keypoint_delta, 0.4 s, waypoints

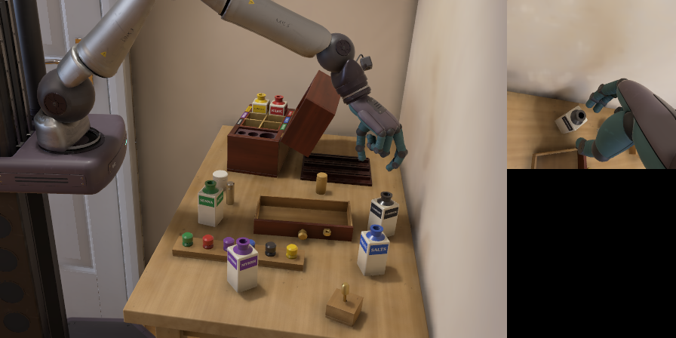R 272 503 1053, -1 100 0, 83 1 -56, 49, tips 15 15 124, 24 79 125, 7 79 125, -10 40 66, -21 39 59. Base. Camera 667, 1 45 89, 100 -3 0

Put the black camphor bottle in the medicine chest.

R523540471505501496498499503t500500500i500500500m500500500r500500499l500500500 B500500500
